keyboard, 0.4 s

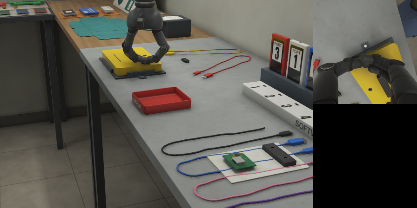R -39 388 1312, -1 100 0, -98 -1 20, 1, tips 0 -15 158, 15 -1 155, -15 19 161. Base. Camera 1278, 0 37 93, 100 1 0

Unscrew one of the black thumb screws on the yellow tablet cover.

> d5 r1 w2 q42 x1
